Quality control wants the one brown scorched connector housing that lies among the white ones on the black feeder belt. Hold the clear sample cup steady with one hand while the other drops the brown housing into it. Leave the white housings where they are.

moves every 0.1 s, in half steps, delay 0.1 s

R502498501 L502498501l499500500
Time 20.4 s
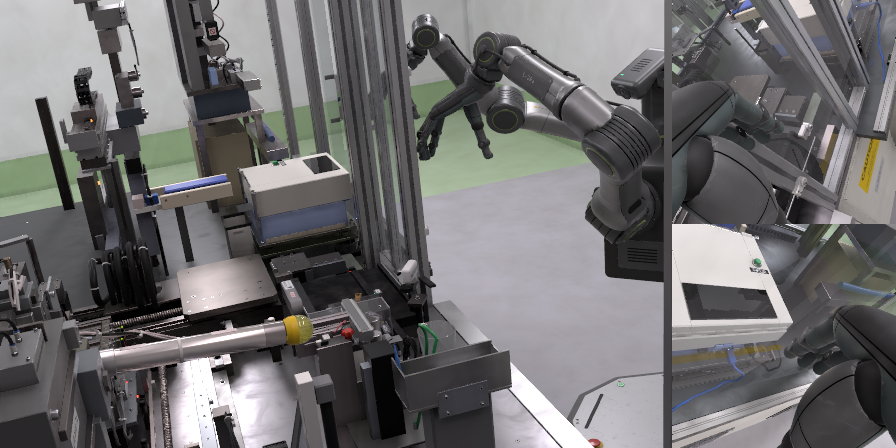C520 R524624800500600500415500552114t518487647i525624648m505625649r485625645l467623622e603632802 L550623675500600500585500448114t518513647i525376648m505375649r485375645l466376622e613606597

Lm500502500l501501500
R504498501 Li498500500m500523498r500512501l501503501
Li495500500m500552482r500549492l503527507
Li494500499m502564454r502570465l506561493
Lm503545450r503559437l508570460
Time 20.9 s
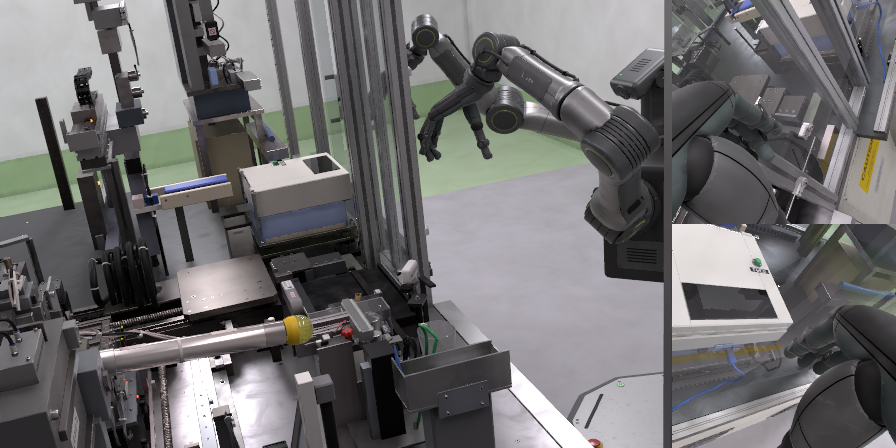C520 R523625800500600500415500552114t518487647i525624648m505625649r485625645l467623622e603632803 L550623675500600500585500448099t518513647i522376648m504417639r485410642l469396630e613606597

Li498499500m502519465r503528449l505542442
Lr501505475
Li499500500m500502492l500499486
Lm500500494r500500497l501500498
Rm500498500 Ll500500498
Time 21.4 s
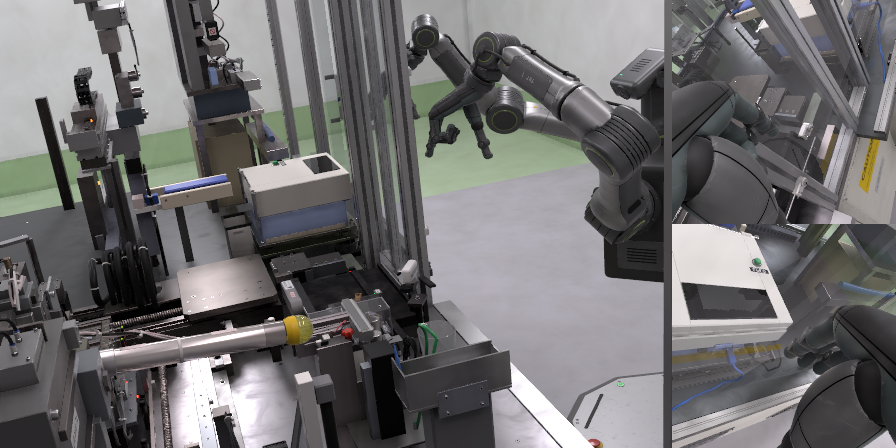C520 R523625800500600500415500552114t518487647i525624648m505625649r485625645l467623622e603632803 L550623675500600500585500448083t518513647i518376648m507449591r488453584l475454574e613606597

Ri497500500m500477498r500488501l500497501 Lr500500497l500500498
Ri495500500m500448482r500451492l502474508 Lr500500498l500500498
Ri494500499m502436454r502430465l507437495
Rm503455449r503441437l509429462 Lr500499498
Rm502481465r503474445l506454446
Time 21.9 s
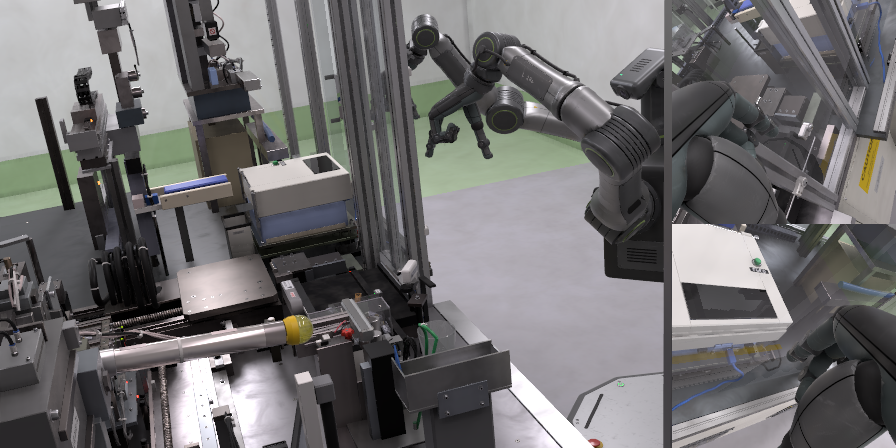C520 R524624800500600500415500552086t518487647i519621649m506561616r486561623l471573626e603632803 L550623675500600500585500448083t518513647i518376648m507448588r488453580l475454571e613606597

Rl501488458
Rm500499492l500500484
Ri499501500r500500498l500502493 Li500502501
R503498503497496503500t500503501i499498500l501501496 L511496493t500496501i500509502
R504494508494492506500t500507501i500494500 L520494477t500493501i500513501
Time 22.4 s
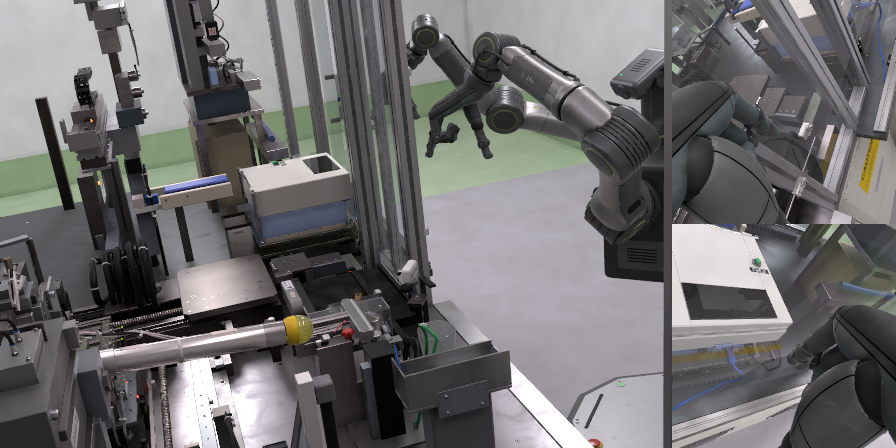C520 R524624800500600500415500552081t518487647i518619649m507552589r488548579l474546573e603632803 L550623675500600500585500448083t518513647i518377648m507448588r488452579l475454571e613606597

R506492513490484511500t500510501i500491500 L529486459496500499500t500490501i500513501
R509490516487480513500t500511500i500490499 L529480440494500498500t500490500i500510500
R511492516482474515500t500510500i500490500 L516472421490502499500t500490500i500510500
R513490517480472516500t500510500i500490500 L498468406486504497500t500490500i500511495
R514490515479470518500t500511500i500490500 L466474400484510497500t500490499i500510489
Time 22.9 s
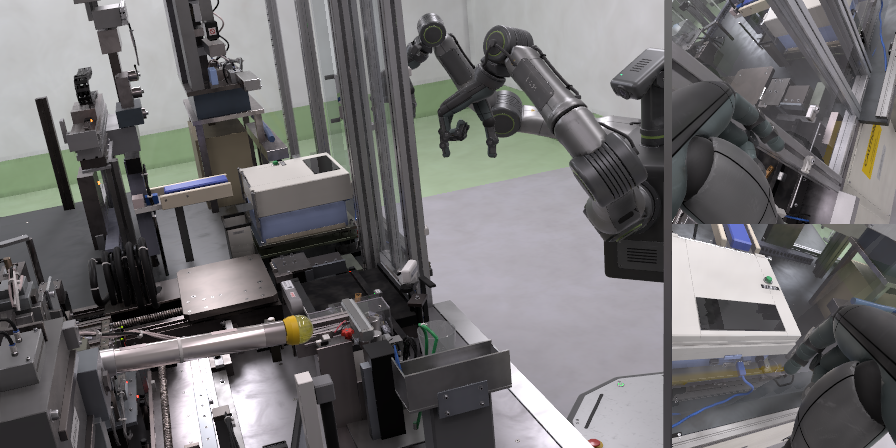C520 R524623802492599491409496540058t518502648i518604649m507552589r488548579l475546571e602637810 L554619664500600498585499448057t518498648i518397649m507448588r488452579l475454571e606616592

R518492515479468518500t500511500i500490500 L439484406485514495500t500490495i501509484
R523492512479468518500t500510500i500490500 L414500418489520496500t500489488i500503492
R527494509479466518500t500510500i500489500 L398516434492526499500t501489483i501504492
R532494506479466518500t500510500i500489500 L391528453495532503500t501490494i501505497m500500499e430540514
R537496504479466518500t500510500i500495500 L388540469499536504500t500488501i502514492m500500497r500500497l500499498e447532514
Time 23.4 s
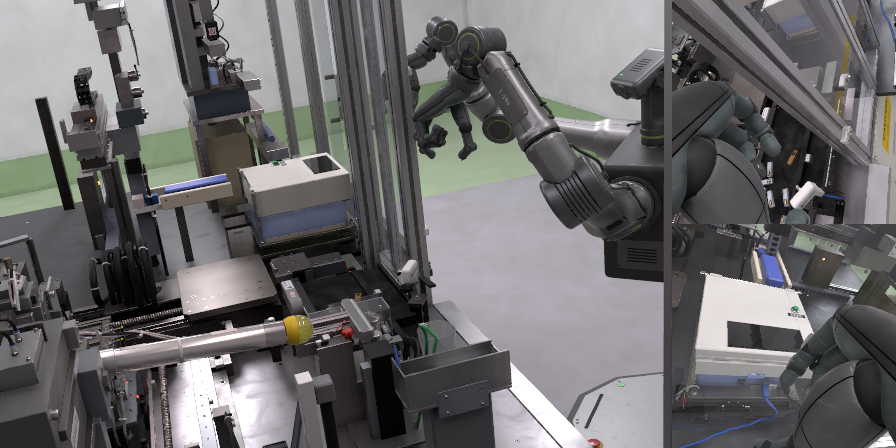C520 R527621804483595475403487519033t518519648i518588649m507552589r488548579l475547571e604645824 L538618646501600491578493437032t519479634i519410632m507448588r488452579l475454571e592625592

R541498503480468516500t500505500 L395546480501536504500t499500498i500500499m501500500r500499500l500499500e472518508
R548498501480470515500t500508499i501489498m500500498r500500499l500500499 L406548490504536508500t500497493i500501499m501500500r500500499l500500499e472520508
R549500499481470513500t500500499i500497500m501500500r500499500 L413552496508534509500t500506495i499493502m500500502r500500501l500500501e470526507
R551502498482470511500t500502500m500500501r500500501 L420558500509534510500t500503497e475524504
R558502498484468511500t500507499i500495499m500500501r500501500 L425562502509534510500r500500501e473532506
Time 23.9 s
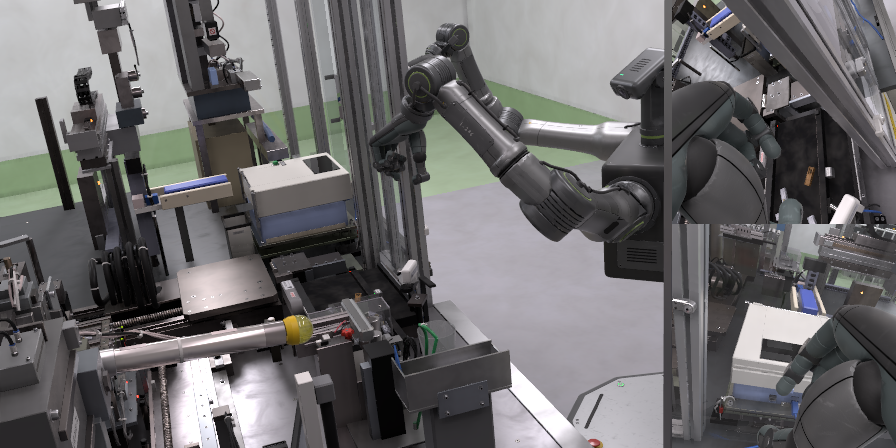C520 R535621803479589458403477499020t518528647i519579649m508552588r488547578l474547570e608655837 L516628643496600494559497419027t519476630i519413630m508448588r488452578l474453570e584631595

R568504498484468511500t500499501i499501500r500501500l500500501 L429568506511536510500e466542506
R581506498482466511500t500500501 L430576508513538513500l501500500e451562509
R592508497482464511500 L430588513513538511500e443576513
R596508496480464508500t500501500l501500500 L432596515513536511500e440584516
R596508498483466507500 L439592513510528508500
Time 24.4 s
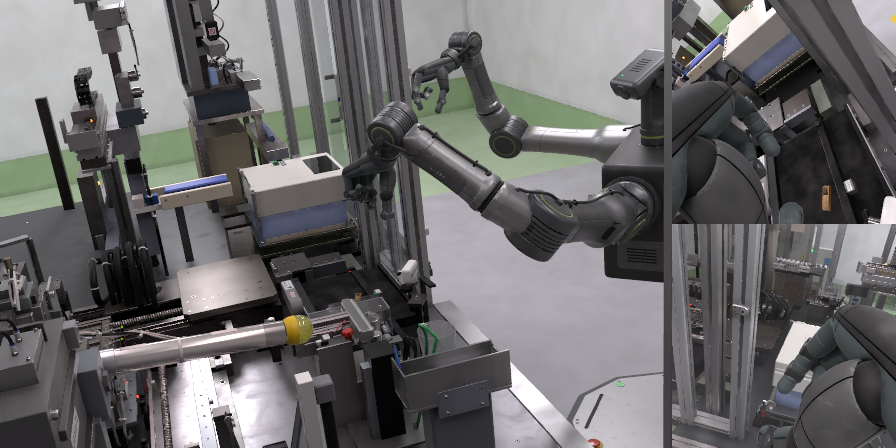C520 R551622802484581444408467480019t518529649i518581649m508552588r488548579l474546571e614664849 L500644645490599505534508406030t519477629i519411630m507448588r488452579l475453571e576640596

R589508498484470503500 L444582511508520507500
R576508500489474501500 L453566507504512506500
R563504500492480499500 L460552506
R542502499494486498500 L474534502
R525500500
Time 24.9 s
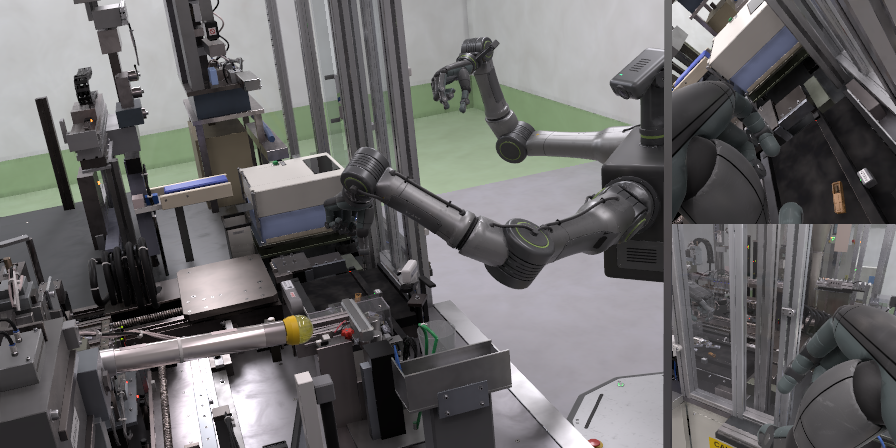C520 R567624801493576435414463466019t518530648i518581649m508552588r488548579l475547571e621672859 L488660647487598512522514404030t519477629i519411630m507448588r488452579l475453571e566654600

L500504500
hold
hold
hold
hold
R504498501
